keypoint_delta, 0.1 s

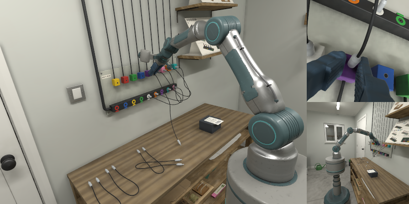R -39 257 1238, -55 69 47, -65 -1 -76, 19. Base. Camera 716, -3 35 94, 100 9 0

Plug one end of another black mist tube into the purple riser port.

R501508495505498504503499505 B500500500
